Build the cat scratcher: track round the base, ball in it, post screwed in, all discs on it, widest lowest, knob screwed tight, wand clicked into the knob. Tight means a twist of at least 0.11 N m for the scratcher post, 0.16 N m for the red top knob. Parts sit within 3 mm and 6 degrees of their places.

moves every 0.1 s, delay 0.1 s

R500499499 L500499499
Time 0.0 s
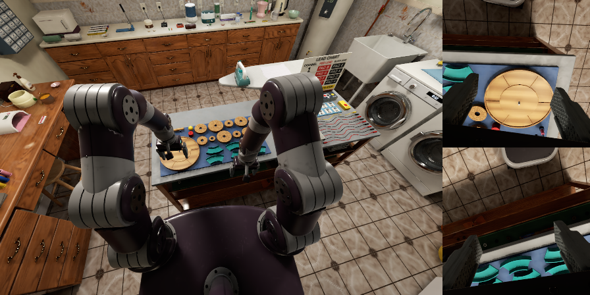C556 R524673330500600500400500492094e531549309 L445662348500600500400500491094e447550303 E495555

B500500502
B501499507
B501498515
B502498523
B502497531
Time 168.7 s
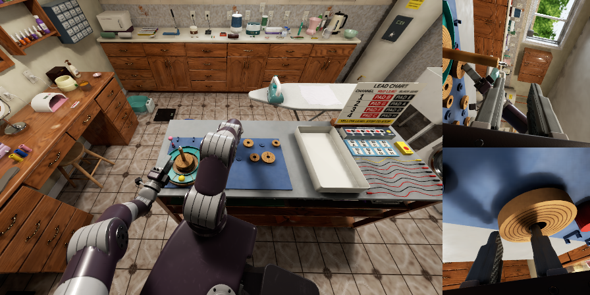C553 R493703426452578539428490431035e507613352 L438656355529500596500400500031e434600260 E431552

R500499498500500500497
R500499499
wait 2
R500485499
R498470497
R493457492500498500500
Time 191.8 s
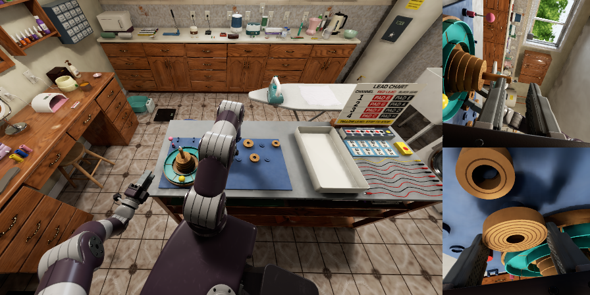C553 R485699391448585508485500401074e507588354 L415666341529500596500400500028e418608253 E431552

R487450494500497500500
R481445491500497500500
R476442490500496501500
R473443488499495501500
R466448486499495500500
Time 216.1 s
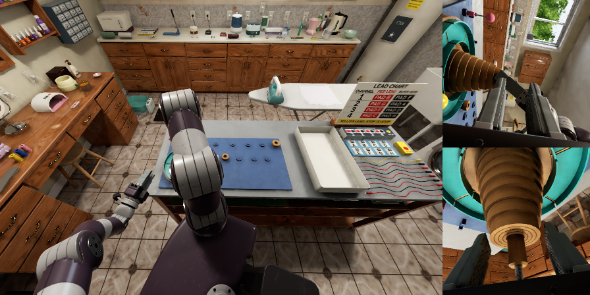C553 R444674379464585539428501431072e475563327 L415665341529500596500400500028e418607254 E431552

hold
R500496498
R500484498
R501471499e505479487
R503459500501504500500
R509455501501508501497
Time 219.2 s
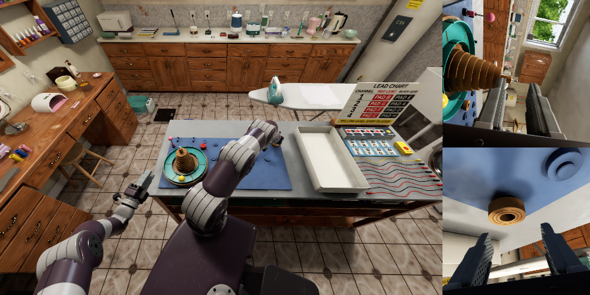C553 R592698419541575552421500562063e536609347 L415665341529500596500400500028e417607254 E431552

R506504500
hold
hold
hold
hold
hold
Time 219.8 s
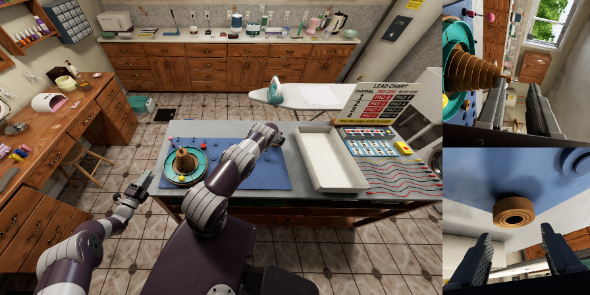C553 R594700420542574552422500563063e537611347 L415665341529500596500400500028e417607254 E431552

R498499498
hold
hold
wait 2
R498501498
R497503498
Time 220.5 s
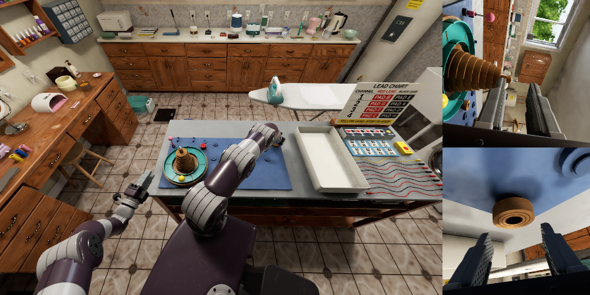C553 R594700420542574552422500563063e537612347 L415665341529500596500400500028e417607254 E431552

R497504498
R498504498500500500497
R498505498
R499504499
R499505498
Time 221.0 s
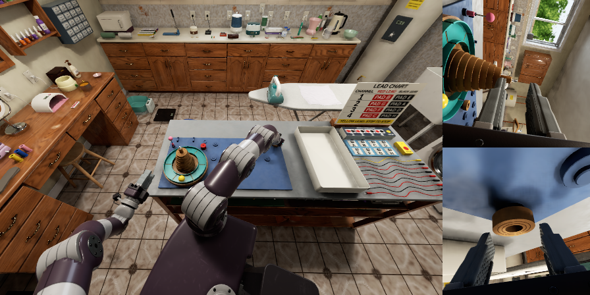C553 R593703419542574552422500563060e536615347 L415665341529500596500400500028e417607254 E431552

R499505498
R499504498
R499503499
R499501499500500500497
hold
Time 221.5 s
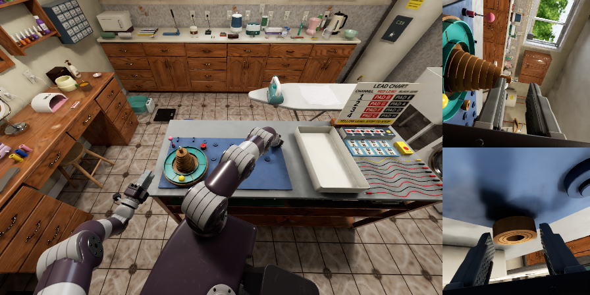C553 R593706419542575552422500563060e536617347 L415665341529500596500400500028e417607254 E431552

hold
R498499498500500500497
hold
R499499498500500500497
hold
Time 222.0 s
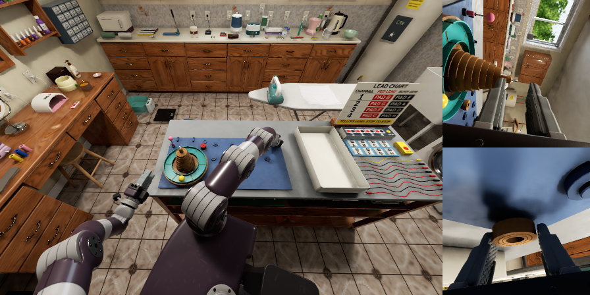C553 R593706419542575552422500563052e536617347 L415665341529500596500400500028e417607254 E431552

R499499498500500500497
hold
hold
R499498499500500500497
hold
hold
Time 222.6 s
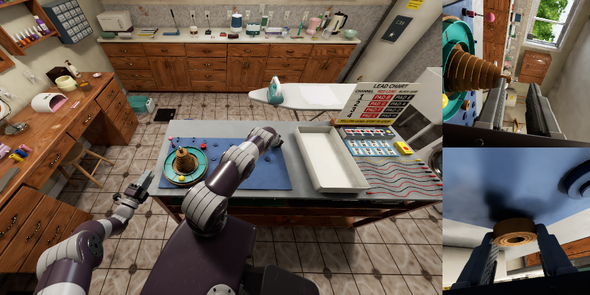C553 R593706420542575552422500563051e536617347 L415665341529500596500400500028e417607254 E431552

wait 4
R498498498
hold
R499498498
hold
R499498498
R499489498
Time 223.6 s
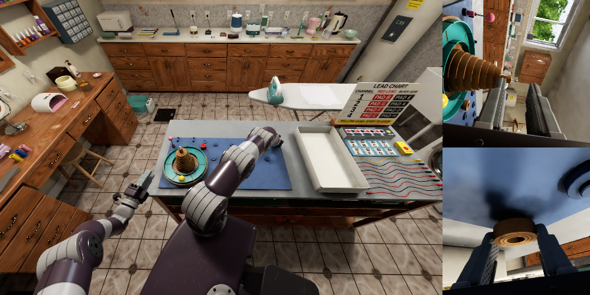C553 R593705419542575552422500563051e536616347 L415665341529500596500400500028e417607254 E431552

R497477498500499500500
R488468496500495500500
R477465493500491500500
R460469488500487500500
R444475485500484500500
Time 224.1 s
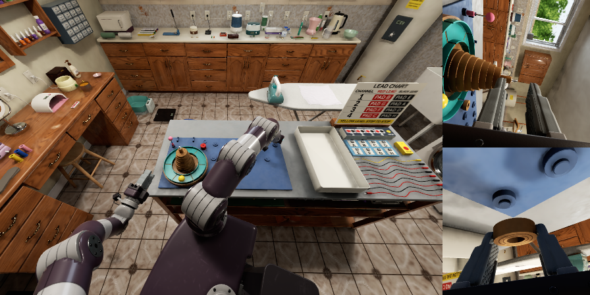C553 R584691417536574557415500553051e534597345 L415665341529500596500400500028e417607254 E431552

R436479483500482500500
R434481483500480501500
R434481483499478501500
R434481482499477501500
R434481482500477502500
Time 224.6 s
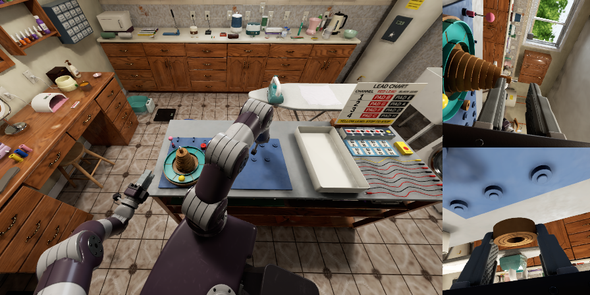C553 R551680409514574566402501519051e523577340 L415665341529500596500400500028e418607254 E431552

R433481482500476502500
R434482481499475501500
R434482481500475501500
R434481480500475501500
R435480480499475501500
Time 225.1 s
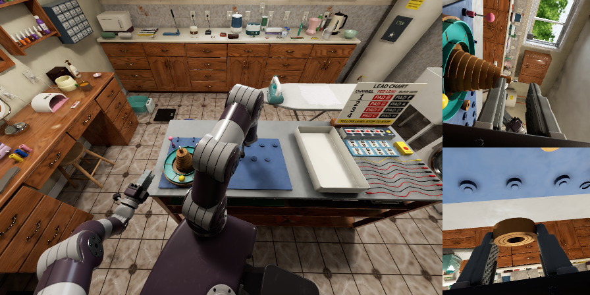C553 R516670400485574565403501476051e512563335 L415665341529500596500400500028e418607254 E431552

R435480480499475501500
R435481479500475502500
R436481479500476502500
R436482478500477501500
R436484478500478501500
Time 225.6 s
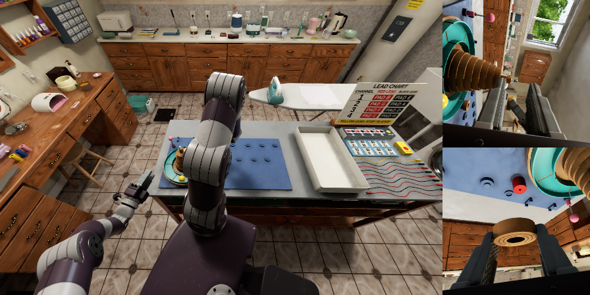C553 R482660390459575553422501438051e499553330 L415665341529500596500400500028e418607254 E431552

R436487478499479501500
R438491478499481501500
R440495479500483501500
R448499482500487501500
R458503485500491501500
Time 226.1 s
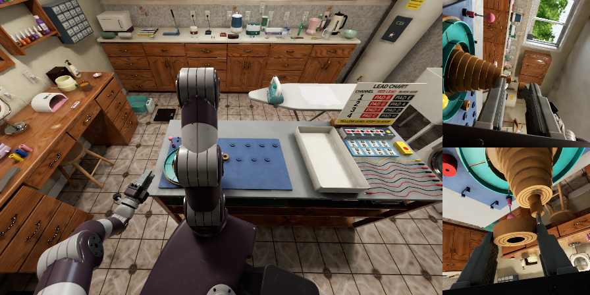C553 R450656380445575537444500417051e485550327 L415665341529500596500400500028e418607254 E431552

R474509490500495501500
R490515495
R498511498
R500504499
hold
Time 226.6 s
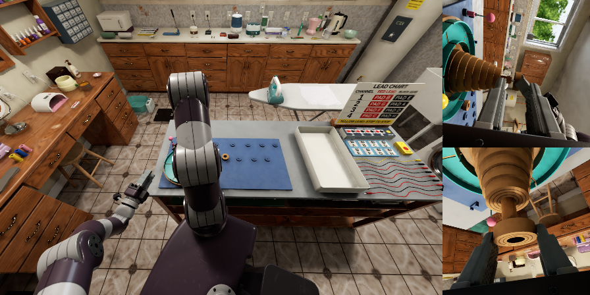C553 R443662377443575534448500415051e481554330 L415665341529500596500400500028e418607254 E431552

hold
hold
hold
R502499499
hold
hold
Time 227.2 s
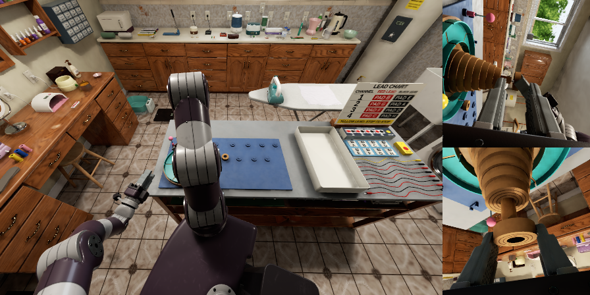C553 R443662378443575534448500415051e481554330 L415665341529500596500400500028e418607254 E431552

hold
R502500499
R504502500
R503503500
R502504500
R501504499
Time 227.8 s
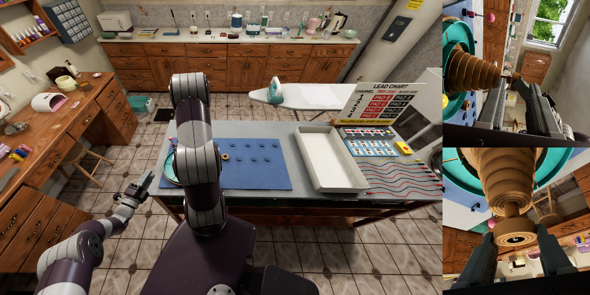C553 R444663378443575534448500415051e481555332 L415665341529500596500400500028e418607254 E431552

R501505498
R501511498
R501515498
R501514498
R501510498
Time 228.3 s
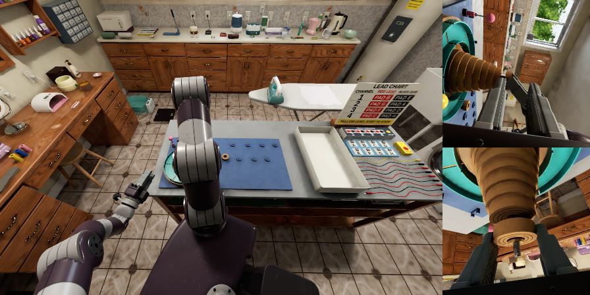C553 R444669378443575534448500415051e481560335 L415665341529500596500400500028e418607254 E431552

hold
R501500498
hold
hold
R501499499500500500514
hold
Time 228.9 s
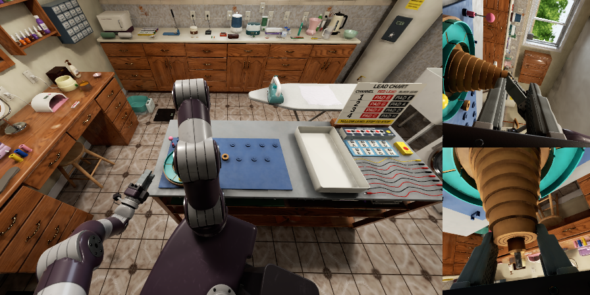C553 R444671378443575534448500415056e481561336 L415665341529500596500400500028e418607254 E431552

hold
hold
R500491498
R501478498
R505467500500501499500
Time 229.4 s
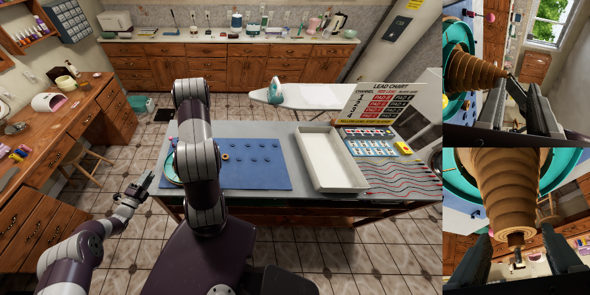C553 R444667378443575535448500415065e481558333 L415665341529500596500400500028e418607254 E431552

R513461502499504499500
R528470506499507498497
R547490511498510497500
R558512515497512497497
R559528515497513497500
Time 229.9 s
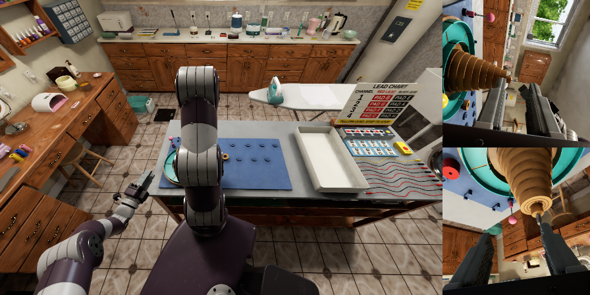C553 R463658383451578540436500423059e490550329 L415665341529500596500400500028e418607255 E431552

R555538513497513497497
R551543511498514496500
R548546510498514496500
R547548510497514496500
R545546510497512497500
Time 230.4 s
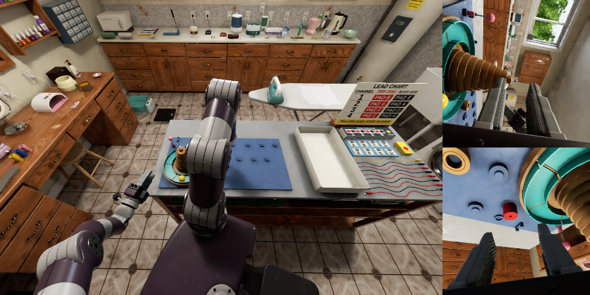C553 R489681390466582545420499440056e504567342 L415665341529500596500400500028e418607254 E431552

R540542508498511497500
R533536506498509498497
R525530504499506498500
R516520502499504498500
R507509500
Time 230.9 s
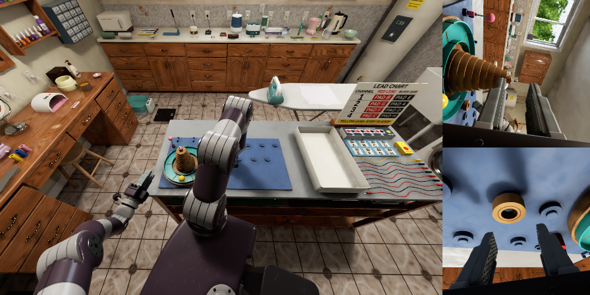C553 R505699393474585546413500451053e513583348 L415665341529500596500400500028e418607254 E431552

R502502499
hold
hold
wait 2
R500500498
R500502498
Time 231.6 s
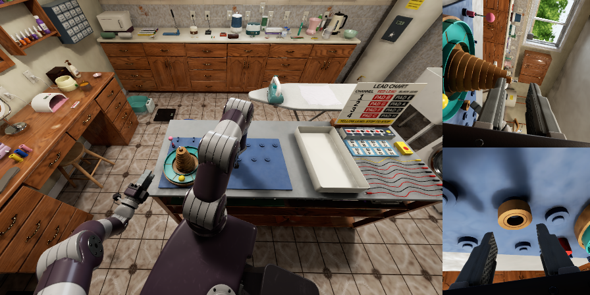C553 R505700393475585546412500452053e513584348 L415665341529500596500400500028e418607254 E431552

R500504498
R501505498501501501500
R501505498501501501497
R500505498500500500500
R500504498
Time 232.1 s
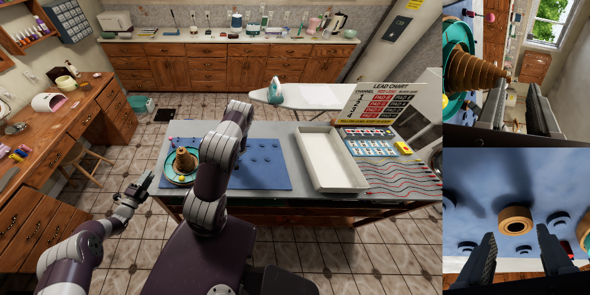C553 R505703393474585547412500452050e514587348 L415665341529500596500400500028e418607254 E431552

R500504499
R500504499
R500505499
R500504499
hold
